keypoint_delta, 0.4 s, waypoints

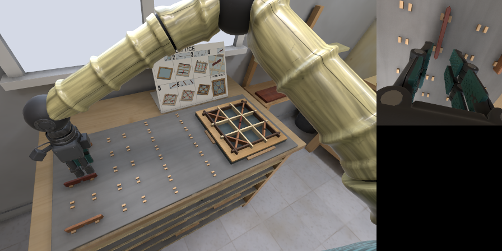R -299 530 301, 1 100 0, -41 0 91, 30. Base. Camera 621, 6 72 69, 100 -8 0

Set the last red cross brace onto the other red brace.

R475507483499499500496499498 B500500500
